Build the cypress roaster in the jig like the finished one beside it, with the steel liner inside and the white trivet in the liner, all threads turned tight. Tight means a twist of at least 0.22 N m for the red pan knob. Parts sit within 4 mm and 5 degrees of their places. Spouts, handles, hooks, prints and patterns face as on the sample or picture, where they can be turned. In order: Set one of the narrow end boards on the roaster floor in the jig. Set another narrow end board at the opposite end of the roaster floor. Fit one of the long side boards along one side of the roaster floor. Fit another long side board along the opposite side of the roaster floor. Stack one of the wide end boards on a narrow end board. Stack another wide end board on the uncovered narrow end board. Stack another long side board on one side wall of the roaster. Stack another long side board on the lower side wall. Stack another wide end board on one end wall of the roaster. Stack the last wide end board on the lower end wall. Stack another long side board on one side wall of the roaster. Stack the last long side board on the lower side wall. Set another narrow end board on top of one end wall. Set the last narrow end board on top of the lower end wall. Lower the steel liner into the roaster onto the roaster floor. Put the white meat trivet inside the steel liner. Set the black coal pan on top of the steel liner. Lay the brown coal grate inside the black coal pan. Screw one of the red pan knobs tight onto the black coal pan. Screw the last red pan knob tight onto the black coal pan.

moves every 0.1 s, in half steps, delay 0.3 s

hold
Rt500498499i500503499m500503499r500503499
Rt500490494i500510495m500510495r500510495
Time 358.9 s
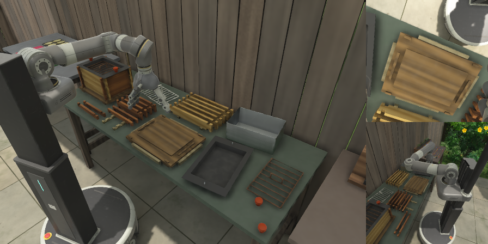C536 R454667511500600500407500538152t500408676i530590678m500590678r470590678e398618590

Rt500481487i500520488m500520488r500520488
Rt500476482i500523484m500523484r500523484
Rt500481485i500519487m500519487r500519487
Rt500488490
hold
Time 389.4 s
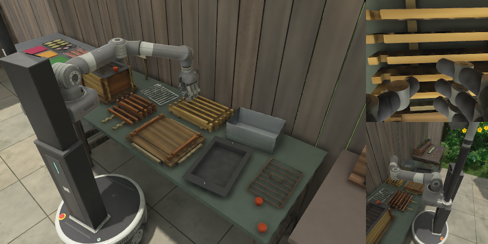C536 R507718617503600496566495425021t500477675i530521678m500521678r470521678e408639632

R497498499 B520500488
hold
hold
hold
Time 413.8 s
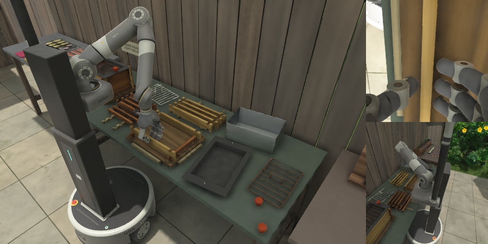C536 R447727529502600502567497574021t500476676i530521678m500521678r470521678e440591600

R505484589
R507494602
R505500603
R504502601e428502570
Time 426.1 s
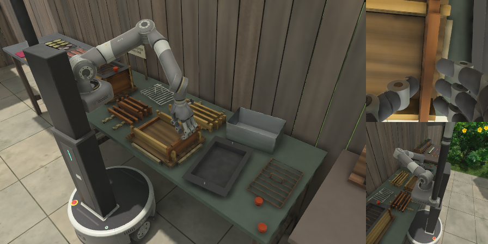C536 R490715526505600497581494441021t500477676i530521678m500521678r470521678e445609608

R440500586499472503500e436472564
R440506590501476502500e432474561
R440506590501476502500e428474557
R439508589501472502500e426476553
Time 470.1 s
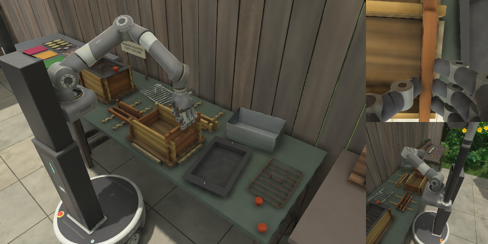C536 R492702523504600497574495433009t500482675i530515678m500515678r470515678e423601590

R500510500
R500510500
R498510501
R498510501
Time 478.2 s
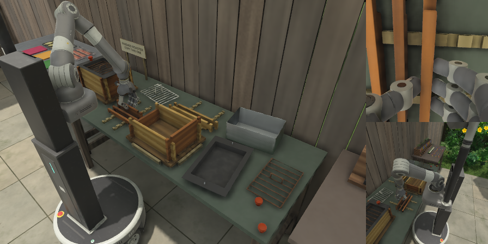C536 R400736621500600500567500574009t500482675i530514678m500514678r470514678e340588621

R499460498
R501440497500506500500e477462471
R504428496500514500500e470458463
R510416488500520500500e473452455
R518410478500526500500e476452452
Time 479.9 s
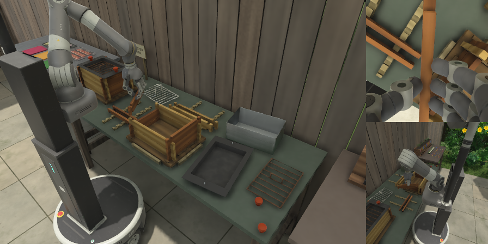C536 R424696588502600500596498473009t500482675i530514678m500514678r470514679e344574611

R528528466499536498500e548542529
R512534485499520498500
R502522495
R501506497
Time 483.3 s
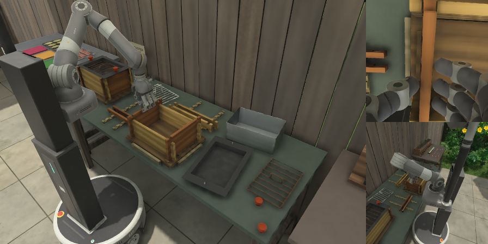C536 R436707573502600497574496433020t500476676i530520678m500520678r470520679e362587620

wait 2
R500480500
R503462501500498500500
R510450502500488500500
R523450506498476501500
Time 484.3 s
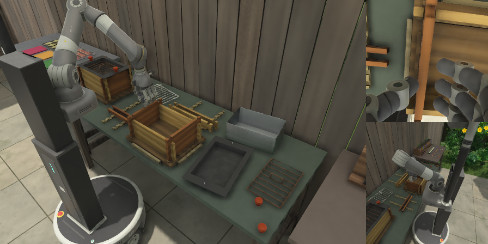C536 R442696575503600497586496449022t500476676i530522678m500521679r470521678e362579614

R591538530502450499500
R591540530502448499500
R590542533502448499500e578538490
R590540533502448499500e575544489
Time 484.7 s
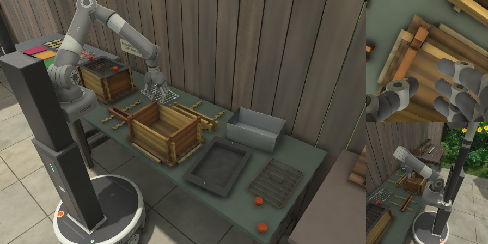C536 R459701581501600498598498483022t500476676i530522678m500521679r470521678e381583611

R590540531502448499500e575546485
R590542531502450499500
R590544531500454500500
R590544531500458500500
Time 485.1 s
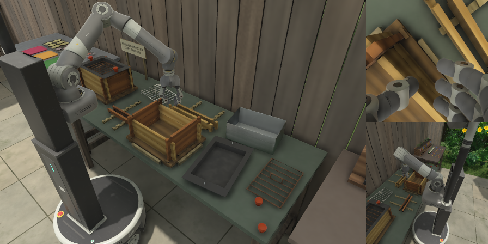C536 R479710588501600499597499523022t500476676i530522678m500521679r470521678e398592608

R584548529502458499500
R575550525502456499500
R554546518502462499500
R530538512502472499500
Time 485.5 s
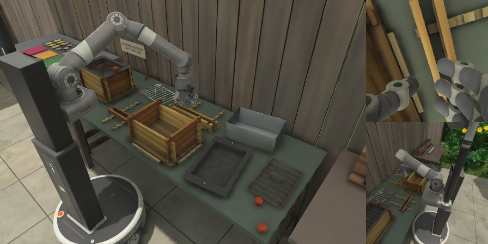C536 R501720596500600499582501558022t500477676i530522678m500522679r470521678e414605603

R512522505502484499500
R501508502
hold
hold
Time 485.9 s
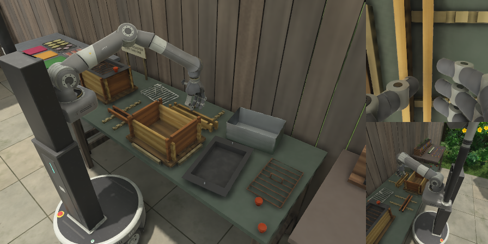C536 R509728598499600500567501574022t500477676i530522678m500522679r470521678e422614599

R500514500e495510507
R499530498
R497536499
R499532498
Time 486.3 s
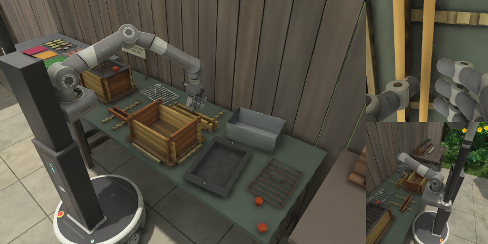C536 R509729598500600500567500575022t500477676i530522678m500522679r470521678e422615599

R500518500
hold
hold
hold
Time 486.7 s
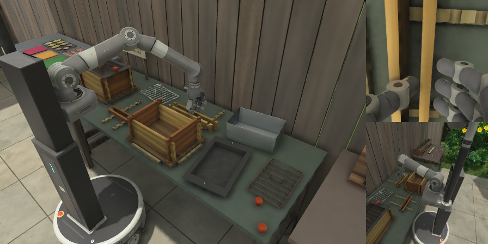C536 R509736598499600500567500574022t500477676i530522678m500522679r470521678e423619599

Rt500505500i500494499m500494499r500495500
hold
Ri500495500m500494500
Rt500498500i500496500m500495500r500495500
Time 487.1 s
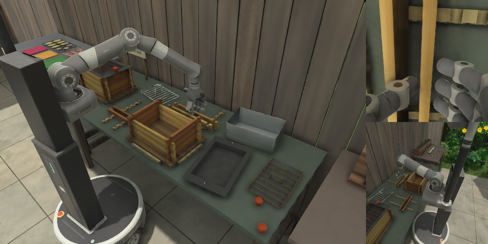C536 R509736598500600500567500574020t500478676i530521678m500520678r470520678e423619599

Ri500501500m500501500r500495500
Ri500501500r500495500
Rt500506498i500497499m500497499r500498499
Rt500518493i500491497m500490497r500494497
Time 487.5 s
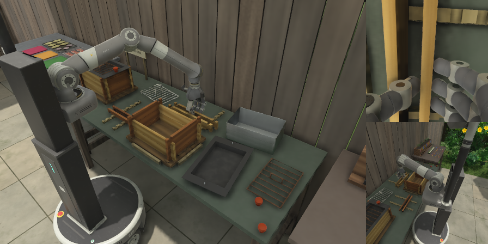C536 R509736598500600500567500574014t500478676i530516678m500515678r470515678e423619599

Rt500527488i500486495m500485495r500488495
Rt500527487i500486494m500485494r500486494
hold
Rr500485494
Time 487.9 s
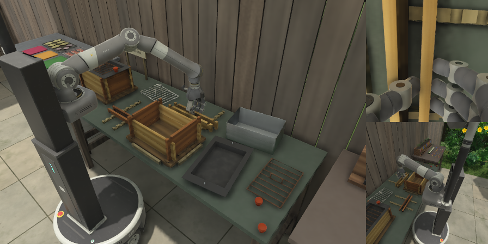C536 R509736598500600500567500575010t500481675i530514677m500514678r470514678e423619599

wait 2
R499480498
R499460498
R497438499
R497422499
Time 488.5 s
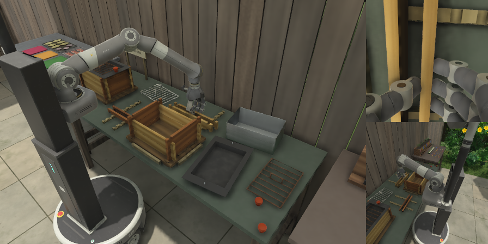C536 R509735598500600500567500575009t500482675i530514677m500514678r470514678e422618599

R496406496e476446501
R490400489500500500500
R484398481
R474404471500500500500
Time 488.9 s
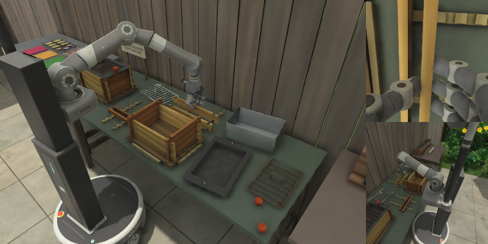C536 R508716597500600500567500575009t500482675i530514677m500514678r470514678e419607599

R458426452502500499500
R443448437e456428484
R437460429500500500500e456434484
R436466427500500500500e457436477
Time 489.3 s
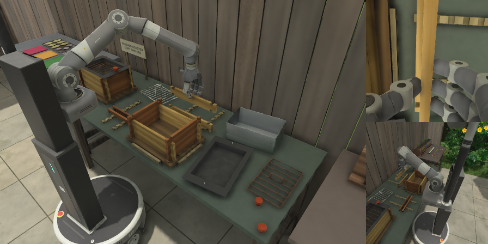C536 R502699591501600501567498575009t500482675i530514677m500514678r470514678e411591597

R435472425e461442472
R438478430501500502500e466450472
R455498451
R473516469
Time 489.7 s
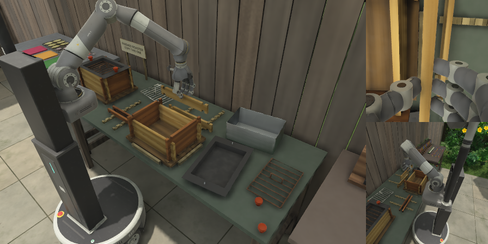C536 R487691573503600502567496575009t500482675i530514677m500514678r470514678e401576591

R488516486498500501500
hold
hold
hold
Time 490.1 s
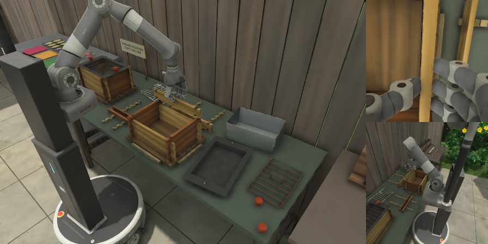C536 R482693567502600503567496575009t500482675i530514677m500514678r470514678e399572588

Rt500524488i500486494m500484493r500485493
R500504500
R501508502
R501510502502500499500
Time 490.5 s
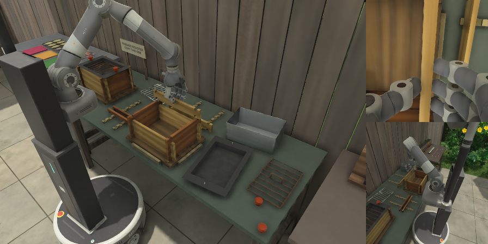C536 R482693567502600502567497575009t500482675i530514677m500514678r470514678e399572589

R502510499
R499510498
R500510500
R501508502
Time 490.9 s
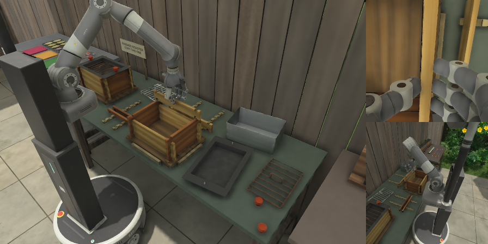C536 R482695567502600503567496574009t500482675i530514677m500514678r470514678e400573589

R500508500
R500510500
R500510500
R500510500
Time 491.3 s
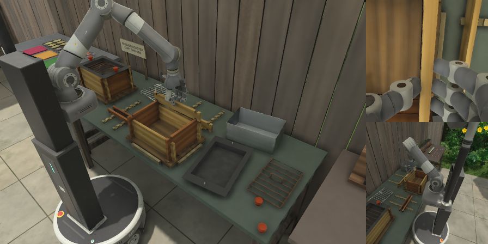C536 R482697567503600503567496574009t500482675i530514677m500514678r470514678e401574589

R499510498
R499510498
R500508500
R498506501
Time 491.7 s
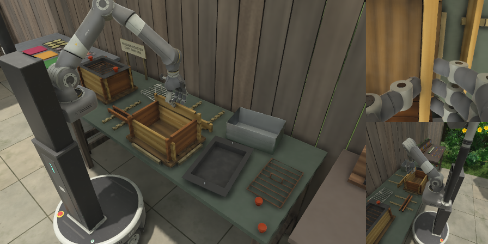C536 R482700567503600503567496574009t500482675i530514677m500514678r470514678e402575589

R498504501
hold
hold
Rt500515494i500491497m500490496r500491496
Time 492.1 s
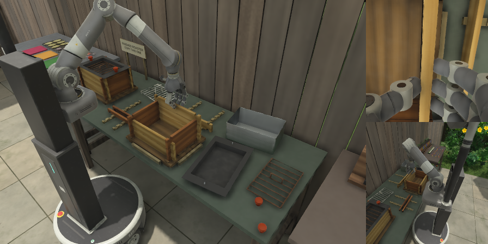C536 R482702567503600503567496574009t500482675i530514677m500514678r470514678e403576589

Rt500503499i500498499m500498499r500498499
Rt500499500i500501500m500501500r500501500
Rt500498500i500502500m500502500r500502500
Rt500497500i500503500m500503500r500503500
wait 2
Ri500503500m500503500r500503500
Rr500503500
hold
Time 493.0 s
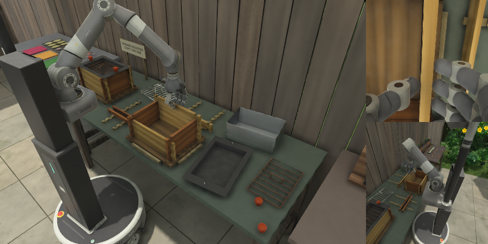C536 R482702567503600503567496574018t500478675i530519678m500519678r470519678e403576589

hold
R500480500m500501500
R501460502t500499500i500501500
R512454514e487492505
R525462532499500503500
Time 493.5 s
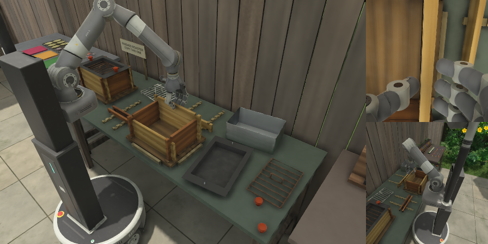C536 R482700567503600503567496575020t500477675i530521678m500521678r470521678e402575589

R544488561
R558514576496500502500
R560534579496500502500
R556548575496500502500e538574535
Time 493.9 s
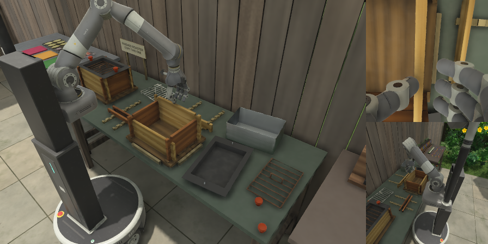C536 R487693575502600503567497575021t500477675i530521678m500521678r470521678e401576591

R539572552e537574529
R522594531e532568520
R512604514e530562514
R505600506
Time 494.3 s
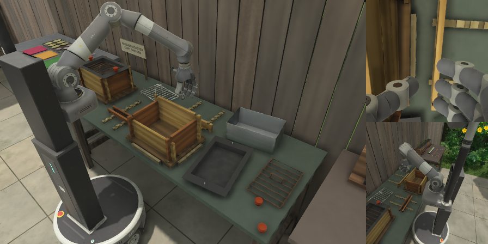C536 R499704590500600500567501575021t500477675i530522678m500521678r470521678e410592598

R503582501
R500558500
R499528498
hold
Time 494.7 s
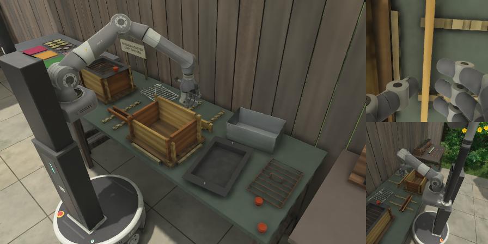C536 R500723592499600500567501575021t500477675i530522678m500521678r470521678e416605601

R499500498500500500500
hold
hold
R500514500
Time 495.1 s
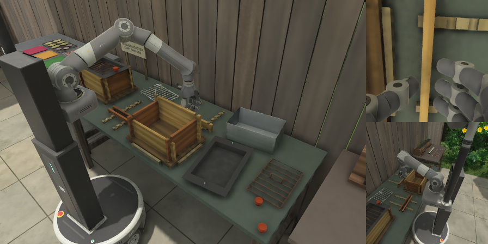C536 R500728592500600500567500575021t500477675i530522678m500521678r470521678e417606601

R500530500
R502536499
R502530499
R500518500
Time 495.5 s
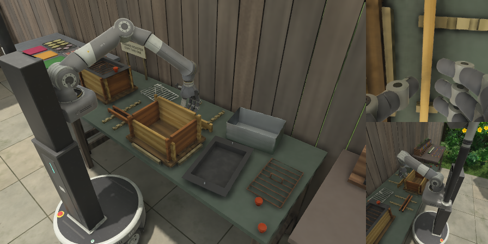C536 R500731592500600500567500575021t500477675i530522678m500521678r470521678e418609601

hold
hold
hold
Rt500504500i500496500m500495500r500495500
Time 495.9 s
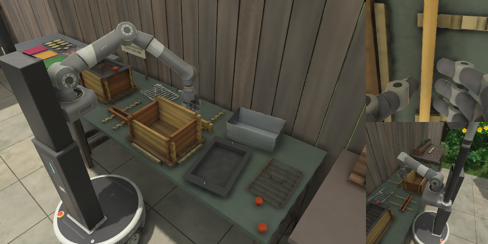C536 R501736592500600500567500575021t500477675i530522678m500521678r470521678e419611601

hold
Ri500496500m500495500r500495500
Rt500504500i500496500m500495500r500495500
Rt500499500i500496500m500495500r500495500
Ri500496500m500500499r500500499
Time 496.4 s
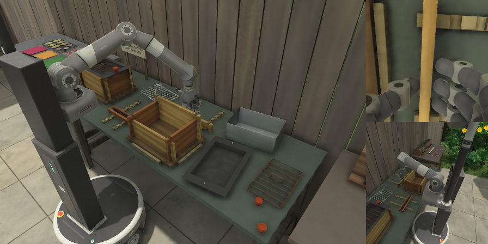C536 R500736592500600500567500575014t500479675i530518678m500517678r470517678e419611601

Rt500499500i500495500m500501499r500501499
Rt500501500i500501500m500499500r500499500
Rt500511496i500496498m500493498r500493498
Rt500521491i500490496m500488496r500487496
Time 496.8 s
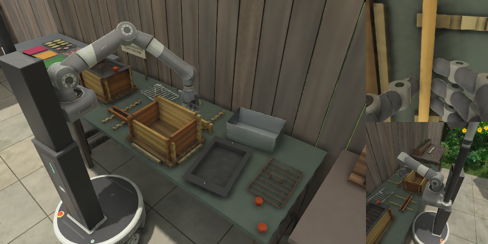C536 R500736592500600500567500575015t500478676i530514678m500516678r470516678e419611601

Rt500527487i500485494m500485494r500484494
Rm500485494
hold
hold
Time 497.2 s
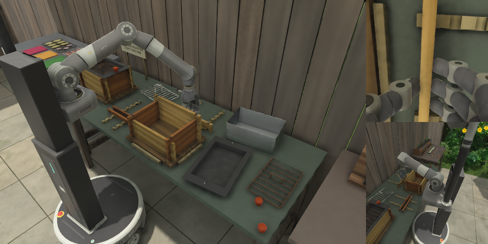C536 R500736592500600500567500575009t500481675i530513678m500513678r470513678e419611601

R497480499
R497458499e487482506
R500436500e481468503
R500424500e480456496
R502408499e479448493
R500400500e476446492
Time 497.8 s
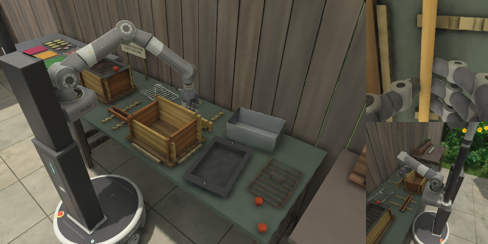C536 R500730592500600500567500575009t500481675i530513678m500513678r470513678e417607601

R496396497e474446488
R494396492e473446487
R488398486
R481402476500500500500
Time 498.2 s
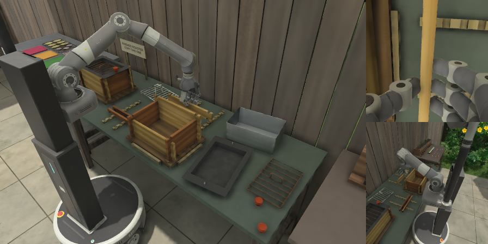C536 R500710592500600500567499575009t500481675i530513678m500513678r470513678e411595599

R467414461
R455430446
R444460434500500500500e459446476
R437486424e461452475
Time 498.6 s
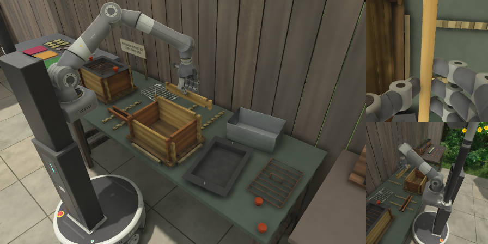C536 R496686587501600501567499575009t500481675i530513678m500513678r470513678e403581595

R434502421501500502500e468456471
R434508421e471460470
R434512421500500500500e472464467
R434512421e476466465
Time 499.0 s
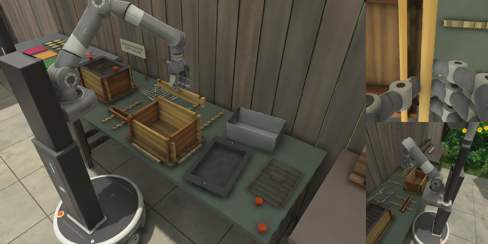C536 R484681573502600501567498575009t500481675i530513678m500513678r470513678e394569588

R433510420e478468462
R435510421e480470461
R434512421500500500500e482472460
R435512423
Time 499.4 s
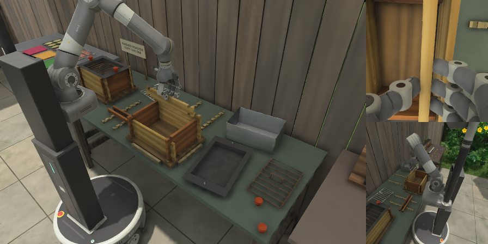C536 R468684553502600502566497575009t500481675i530513678m500513678r470513678e388561580

R435516425
R443522430
R459526449
R477526471
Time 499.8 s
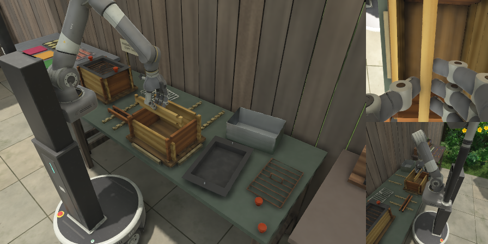C536 R455687538503600503566496575009t500481675i530513678m500513678r470513678e385554570

R489518488t500525489r500484493
hold
R500498500500502500500
hold
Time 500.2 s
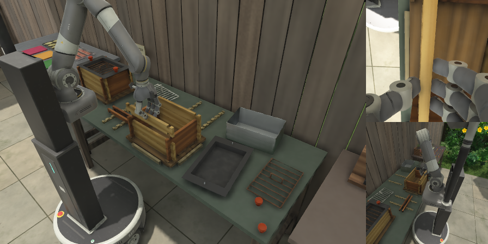C536 R447693529502600503566497575009t500481675i530513678m500513678r470513678e387554566

hold
R501504502
R501508502
R501510502500498500500
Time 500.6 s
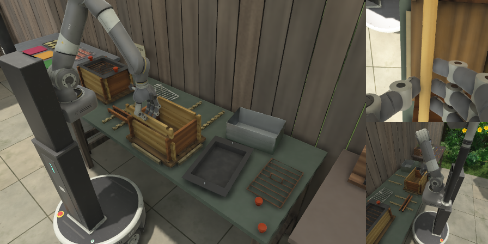C536 R447693529502600502567497574009t500481675i530514678m500513678r470513678e387554566

R501510502
R500510500e508508507
R500510500e508508507
R500510500e508504503
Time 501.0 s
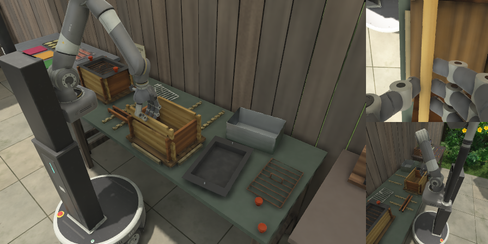C536 R447695529502600502566497575009t500481675i530514678m500513678r470513678e389555567

R500510500e510504502
R499510498
R500510500
R500508500
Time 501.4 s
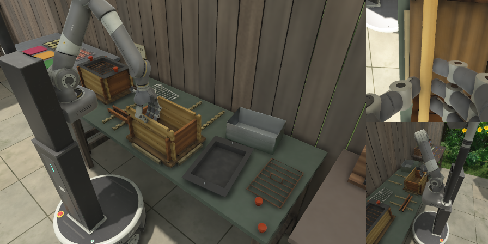C536 R447698529502600502566497575009t500481675i530514678m500513678r470513678e391557568

R500508500
R500510500
R500510500
R500508500
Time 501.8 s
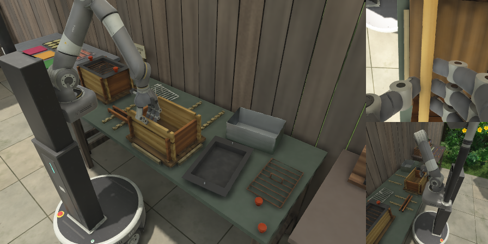C536 R447700529502600502566497575009t500481675i530514678m500513678r470513678e393558568

hold
hold
hold
R500502500t500516493i500491496m500490496r500489495
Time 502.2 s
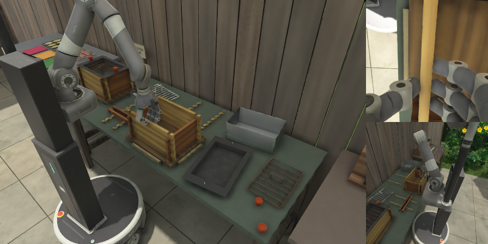C536 R447702529502600502566497575009t500481675i530514678m500513678r470513678e395559568

Rt500504499i500498499m500498499r500497499
Rt500499500i500501500m500501500r500501500
Rt500498500i500502500m500502500r500502500
Rt500497500i500503500m500503500r500503500
Rt500497500i500503500m500503500r500503500
hold
Rt500499500i500504500m500504500r500505500
Rt500501500r500504500
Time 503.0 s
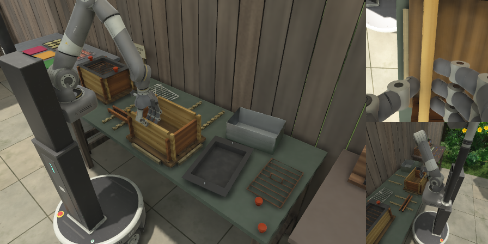C536 R447702529502600502566497575018t500477675i530518678m500517678r470517678e395559568

Rt500501500
hold
Rt500500501
hold
R500494500
